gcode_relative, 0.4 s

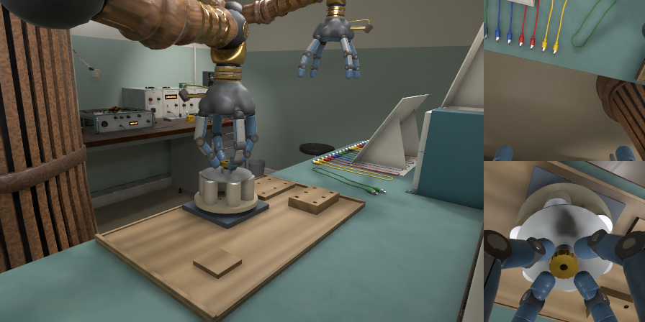R 472 -119 134, 0 -1 -100, 87 50 0, 37, tips 0 -28 179, 28 -1 178, 1 29 179, -29 0 179. L 777 327 338, 0 0 -100, 37 -93 0, 195, tips 0 110 179, 110 0 179, 0 -110 179, -110 0 179. Camera 548 -838 330, -5 96 -26, 100 6 3

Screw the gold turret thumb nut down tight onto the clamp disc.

T1 G91 G1 X-0.1 Y0.1 Z-0.3 A0.0 B0.0 C41.4 S36.1
T1 M100 (middle) -1.1 -0.8 0.0
T2 G91 G1 X-0.1 Y0.0 Z0.0
